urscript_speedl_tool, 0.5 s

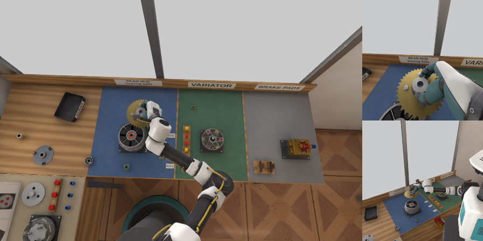R -181 931 361, -60 79 14, 22 0 97, 39, tips 14 18 124, 23 73 125, 6 73 125, -10 42 56, -22 42 51. Base. Camera 1074, 1 95 32, 100 -1 0

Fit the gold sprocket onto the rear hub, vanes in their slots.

speedl(in_tool([0.038, -0.179, 0.025, -0.18, 0.00, 0.23]), a=5)
rq_move(191)
set_thumb([0.000, 0.000, 0.000])
set_index([0.000, 0.000, 0.000])
set_middle([0.000, 0.000, 0.000])
set_ring([0.000, 0.000, 0.000])
set_little([0.000, 0.000, 0.000])
set_base([0.000, 0.000, 0.000])
